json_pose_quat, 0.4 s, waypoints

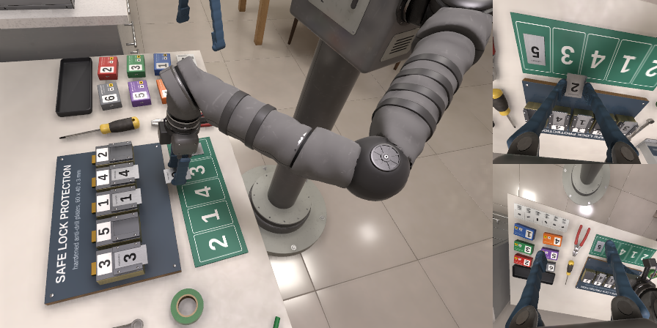R 400 -115 1058, 0 0 -100, -20 98 0, 124. L 566 98 856, 13 -4 -99, 24 97 0, 35. Camera 696 495 1448, -39 -46 -80, -85 52 12
{"right": {"position": [0.400, -0.115, 1.058], "rotation": [0.000, 0.098, -0.995, 0.000], "gripper": 0.124}, "left": {"position": [0.566, 0.098, 0.856], "rotation": [0.067, 0.122, 0.990, -0.010], "gripper": 0.035}}

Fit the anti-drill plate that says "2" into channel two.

{"right": {"rotation": [0.000, 0.098, -0.995, -0.001]}, "left": {"position": [0.580, 0.009, 0.861], "rotation": [0.070, 0.132, 0.989, -0.009], "gripper": 0.032}}
